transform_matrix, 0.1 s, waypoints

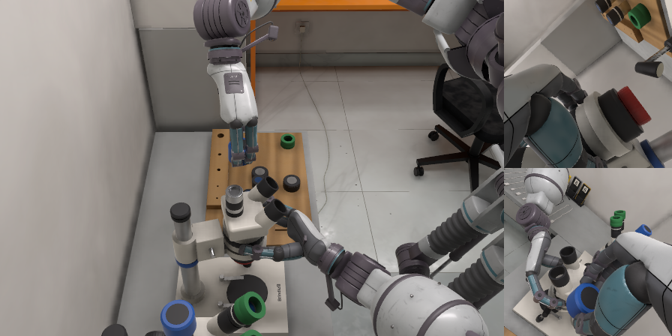R 637 126 1221, 3 0 -100, -14 99 0, 41, tips 21 26 153, 34 88 155, 8 87 154. L 621 214 1066, 99 -3 10, 3 100 0, 81, tips 21 -7 153, 34 -109 155, 9 -109 154. Base. Camera 618 868 1893, 0 -71 -70, -100 1 0
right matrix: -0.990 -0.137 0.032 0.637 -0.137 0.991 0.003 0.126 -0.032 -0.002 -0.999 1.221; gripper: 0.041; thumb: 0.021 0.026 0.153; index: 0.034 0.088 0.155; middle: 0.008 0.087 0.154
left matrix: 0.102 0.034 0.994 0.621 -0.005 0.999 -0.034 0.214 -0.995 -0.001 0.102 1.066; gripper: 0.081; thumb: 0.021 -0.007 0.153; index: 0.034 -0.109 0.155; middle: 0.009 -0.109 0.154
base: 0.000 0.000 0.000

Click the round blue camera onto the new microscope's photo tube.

right matrix: -0.984 -0.175 0.025 0.646 -0.175 0.984 0.000 0.197 -0.024 -0.005 -1.000 1.255; gripper: 0.027; thumb: 0.022 0.055 0.145; index: 0.032 0.072 0.151; middle: 0.008 0.072 0.149
left matrix: 0.099 0.040 0.994 0.621 -0.002 0.999 -0.040 0.214 -0.995 0.002 0.099 1.066; gripper: 0.067; thumb: 0.023 -0.035 0.151; index: 0.033 -0.096 0.155; middle: 0.009 -0.097 0.153
